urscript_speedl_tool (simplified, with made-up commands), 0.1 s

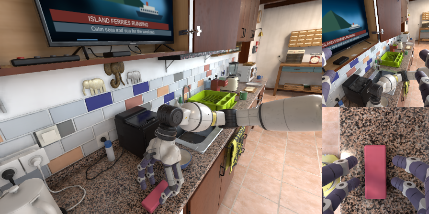R -55 573 461, -23 94 -27, -76 0 65, 81, tips 29 -54 234, 29 53 234, -29 53 234, -29 -53 234. L 7 -143 255, 19 7 98, 97 14 -20, 202, tips 29 117 235, 29 -117 234, -29 -117 234, -29 117 234. Camera 624, -2 37 93, 100 7 0

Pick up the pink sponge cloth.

right: speedl(in_tool([-0.007, 0.000, 0.057, 0.00, 0.00, 0.00]), a=5)
right: rq_move(158)
right: set_thumb([0.000, -0.069, 0.006])
right: set_index([0.000, 0.114, 0.017])
right: set_middle([0.000, 0.114, 0.017])
right: set_ring([0.000, -0.114, 0.017])
left: speedl(in_tool([0.000, 0.000, 0.000, 0.00, 0.00, 0.00]), a=5)
left: rq_move(0)
left: set_thumb([0.000, 0.000, 0.000])
left: set_index([0.000, 0.000, 0.000])
left: set_middle([0.000, 0.000, 0.000])
left: set_ring([0.000, 0.000, 0.000])
